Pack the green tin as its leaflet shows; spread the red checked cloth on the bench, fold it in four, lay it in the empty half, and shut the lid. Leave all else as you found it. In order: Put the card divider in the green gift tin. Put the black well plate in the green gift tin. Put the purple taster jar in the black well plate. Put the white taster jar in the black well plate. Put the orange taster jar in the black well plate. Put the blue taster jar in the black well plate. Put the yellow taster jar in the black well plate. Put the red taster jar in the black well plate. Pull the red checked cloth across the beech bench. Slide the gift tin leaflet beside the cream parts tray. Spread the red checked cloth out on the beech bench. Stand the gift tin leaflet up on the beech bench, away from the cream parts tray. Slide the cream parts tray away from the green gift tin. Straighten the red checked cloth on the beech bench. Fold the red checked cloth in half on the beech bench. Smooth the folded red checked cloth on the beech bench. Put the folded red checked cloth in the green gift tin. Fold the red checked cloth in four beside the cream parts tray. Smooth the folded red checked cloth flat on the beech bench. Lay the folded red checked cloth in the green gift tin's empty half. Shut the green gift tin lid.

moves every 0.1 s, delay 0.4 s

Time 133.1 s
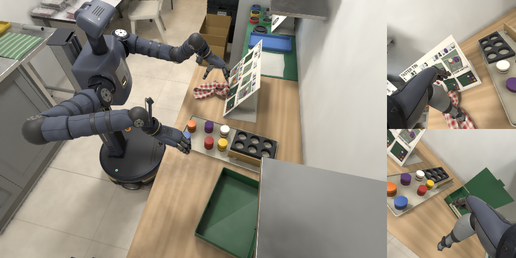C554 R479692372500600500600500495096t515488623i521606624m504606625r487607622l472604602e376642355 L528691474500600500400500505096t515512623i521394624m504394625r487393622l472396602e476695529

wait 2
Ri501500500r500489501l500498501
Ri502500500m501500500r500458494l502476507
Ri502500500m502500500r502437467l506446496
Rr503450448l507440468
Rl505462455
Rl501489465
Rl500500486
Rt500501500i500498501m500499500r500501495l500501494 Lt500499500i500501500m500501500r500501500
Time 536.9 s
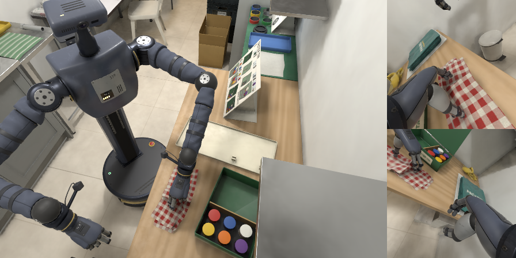C554 R415716293500600500592500460035t515522624i524572626m506572625r490540566l479538559e318667329 L481741337500600500538499593090t515506625i524401626m506401625r490460566l479461560e512656427

hold
hold
L499499500
hold
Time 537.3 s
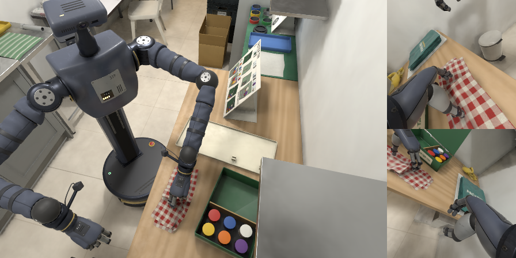C554 R415716293500600500592500460035t515522624i524572626m506572625r490540566l479538559e318667329 L481740339500600500538500593090t515506625i524401626m506401625r490460566l479461560e513655428

hold
hold
hold
hold
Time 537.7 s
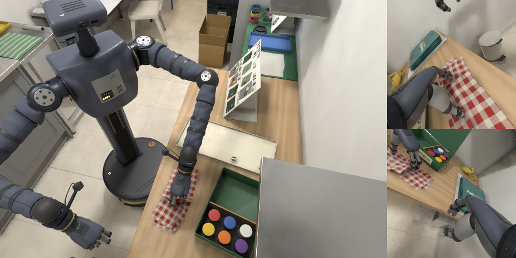C554 R415716293500600500592500460035t515522624i524572626m506572625r490540566l479538559e318667329 L482739339500600500538500593090t515506625i524401626m506401625r490460566l479461560e514654428

hold
R509504505 L501496502
R520508510 L501492504
R534513515500499499500 L504492512500498501500
R542516518 L507496521501497501500
R547518521 L510499528501497500500
R547518522 L510502531501496499500e511488521
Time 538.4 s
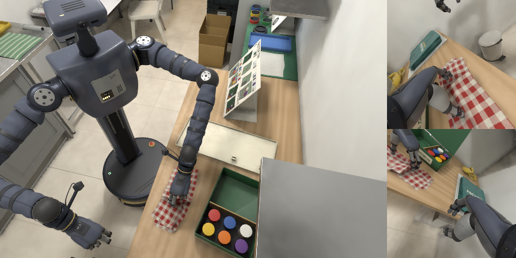C554 R416716294500600500592500460035t515522624i524572626m506572625r490540566l479538559e319668329 L482739340500600500538500593090t515506625i524401626m506401625r490460566l479461560e514654429

R547518522499500499500 L510502532501496500500e510489521
R546518521499499499500 L509503532501496500500e510494523
R547518521 L509504530501496500500e510497526
R546518521e542519503 L509506527501497500500
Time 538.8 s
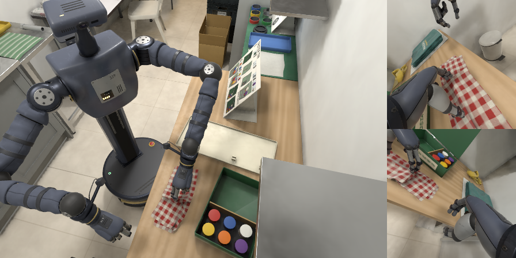C554 R433723301500600500592500461035t515522624i524572626m506572625r490540566l479538559e332678326 L484737347500600500534500594090t515506625i524401626m506401625r490460566l479461560e518650435

R542520519500500499500 L506509519
R536520516 L503511510500499500500
R522522511 L500513505
R510521505499500499500 L500511501
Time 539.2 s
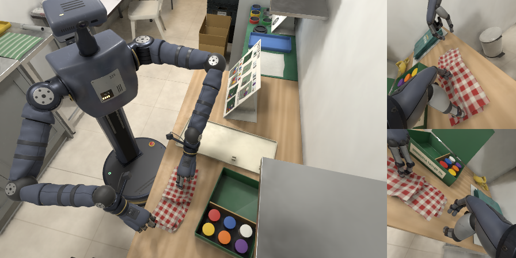C554 R453731310501600499592499462035t515522624i524572626m506572625r490540566l479538559e350689326 L488738361500600501529499596090t515506625i524401626m506401625r490460566l479461560e522647445

R502518500 L500510500
R499515499 L499509500
R498509495
R496504491
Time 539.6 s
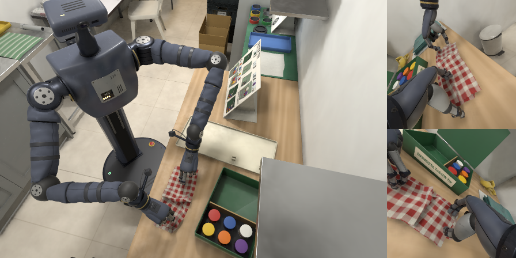C554 R468740317502600500592498462035t515522624i524572626m506572625r490540566l479538559e364695329 L490742366500600501527499596090t515506625i524401626m506401625r490460566l479461560e524649450

R494502486 L500502500
R493502484t498500501
R493502483 Lm500500501
R492502484 L500502500
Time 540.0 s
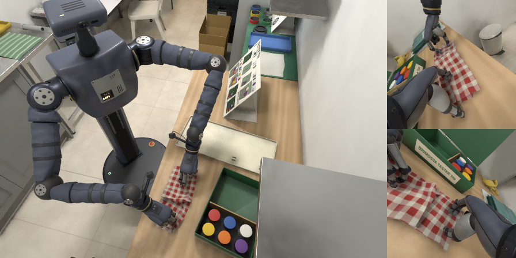C554 R469746316503600499592497462035t516522624i524572626m506572625r490540566l479538559e365697330 L490745366500600501527499596090t515506625i524401626m506401625r490460566l479461560e523652449

R492503483t497498500
R493503483
R493503483
R493503484
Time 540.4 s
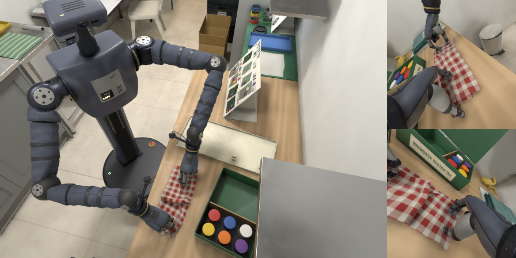C554 R466745311503600499592497462034t516523625i524572626m506572625r490540566l479538559e363696329 L490745366500600501527499596090t515506625i524401626m506401625r490460566l479461560e523652450

R493503485
R494501487 L500501500m500499501
R496494491t498498500 L500494500m500499500
R496485495 L500486498m500499500
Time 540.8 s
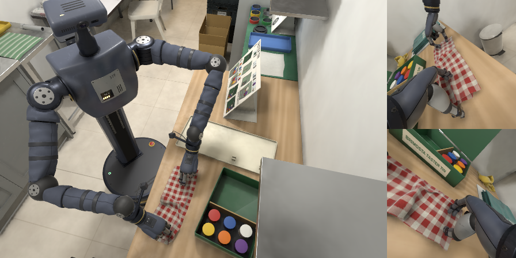C554 R464745304503600499592497462035t515522624i524572626m506572625r490540566l479538559e361694328 L490745366500600500527500596090t515506625i524401626m506401625r490460566l479461560e523652450

R491475498t500499500 L497479491
R482470498t501501500e481484492 L494478483500502500500m500501500
R470472496 L490485473500503500500m500501500
R460478494501500501500t501501500 L489494465500504500500
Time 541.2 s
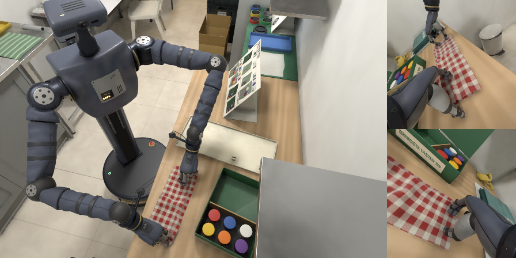C554 R462745299502600499592498462036t514521624i524572626m506572625r490540566l479538559e360693327 L490745366500600501527499596090t515506625i524401626m506400626r490460566l479461560e524652450

R455480493 L488499461499504500500e485503466
R455480494501501501500 L489499461499504500500
R455479495 L489498463499504500500
R455479495501501501500 L489498465499503500500
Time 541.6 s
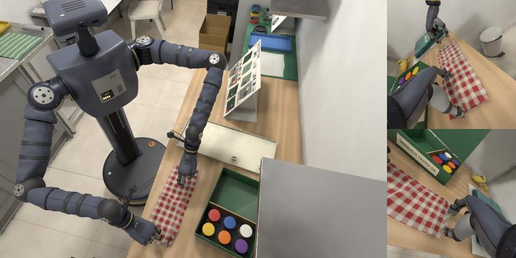C554 R454734298503600498592497462036t514521624i524572626m506572625r490540566l479538559e352687324 L488737360500600501529499596090t515506625i524401626m506401626r490460566l479461560e522646444

R456480495 L491499471499503500500
R459481495 L493499478
R467485496501500501500e474476508 L497499489
R478490498 L499499497499500500500
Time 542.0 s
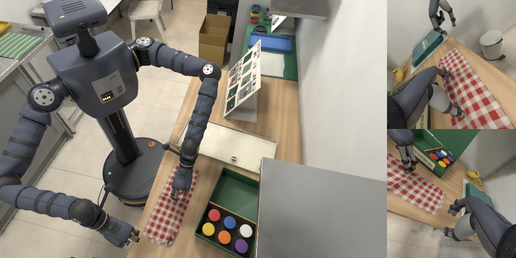C554 R435725295502600499592498461036t515521625i524572626m506572625r490540566l479538559e334679325 L483736343500600501535499594090t515506625i524401626m506401626r490460566l479461560e515650431

R490495499
R497499500
L501500499
hold
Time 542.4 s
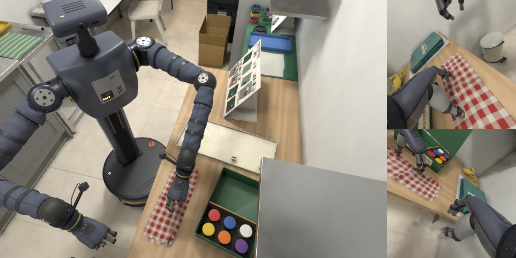C554 R418717293501600500592499460036t515521625i524572626m506572625r490540566l479538559e320669328 L480736333500600500537500593090t515506625i524401626m506401626r490460566l479461560e511654424

hold
hold
hold
L499506499500499500500
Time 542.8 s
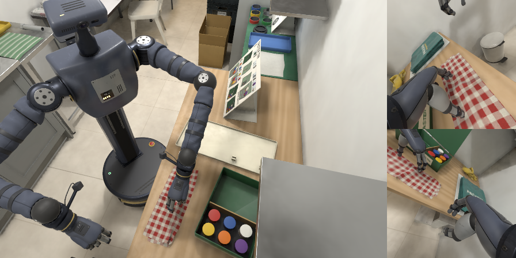C554 R415716293500600500592500460036t515521625i524572626m506572625r490540566l479538559e318667329 L480736333500600500537500593090t515506625i524401626m506401626r490460566l479461560e511654424

L497513497500498500500
L496519497500498500500
L497519497500498500500e494509494
L499517499e495507495
L500512499
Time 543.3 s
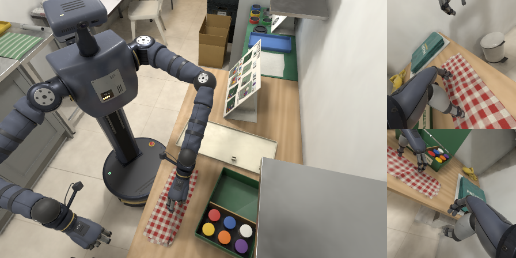C554 R415716293500600500592500460036t515521625i524572626m506572625r490540566l479538559e318667329 L480737333500600500537500593090t515506625i524401626m506401626r490460566l479461560e511654424

L500506500
hold
L500502501m500499500
hold
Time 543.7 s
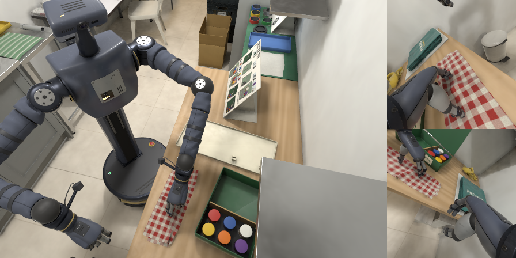C554 R415716293500600500592500460036t515521625i524572626m506572625r490540566l479538559e318667329 L479744332500600500535500594090t515506625i524401626m506401626r490460566l479461560e508658421

Lt500496500i500503500m500504500
Lt500489500i500511500m500512500
Lt500488500i500511500m500512500
Lt500489500i500510500m500512500
Lt500496500i500504500m500505500
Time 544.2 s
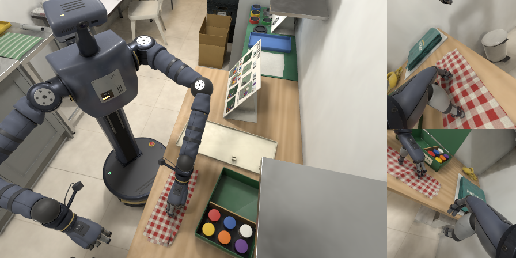C554 R415716293500600500592500460036t515521625i524572626m506572625r490540566l479538559e318667329 L479746332500600499535501594090t515506625i524401626m506401625r490460566l479461560e508659421

Lt500496500i500504500m500504500
Lt500496500
hold
Lt500495500m500503500
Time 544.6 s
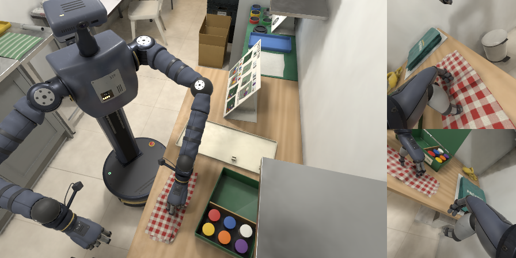C554 R415716293500600500592500460036t515521625i524572626m506572625r490540566l479538559e318667329 L479745332500600499535501594066t515495624i524413626m506414625r490460566l479461560e508659421

Lt501484499i500508499m500508499r500500498l500500498
Lt502475497i499513499m500512498r500500497
Lt501480497m500510498l501500497
Lt500491499i500508500m500508500r500500497
Lt500500501r500500497l501499497
Lt499514503i501495501m500493502r500500502l500500502
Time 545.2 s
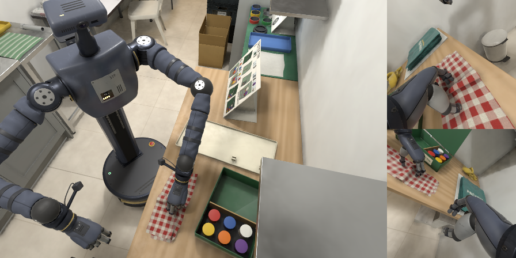C554 R415716293500600500592500460036t515521625i524572626m506572625r490540566l479538559e318667329 L479745332500600499535501594056t515489624i524417625m506419625r490460565l479461559e508659421

Lt499519502i501486501m500486502r500500502l500500504
Li500484500m500488501
Lt500513500i500487499r499500502
Lt500508500i500492499m500497500
